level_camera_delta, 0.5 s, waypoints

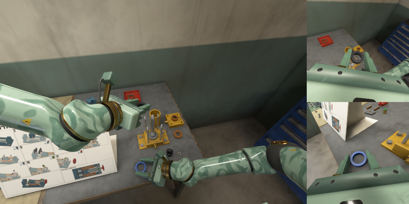R -55 604 220, -84 48 25, 29 0 96, 47. L -40 296 298, 47 48 74, 84 0 -54, 36. Base. Head -13 44. Camera 621, 0 69 72, 100 0 0

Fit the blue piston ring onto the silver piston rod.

R503443510500505499490 L500500500500500500464 B500500500
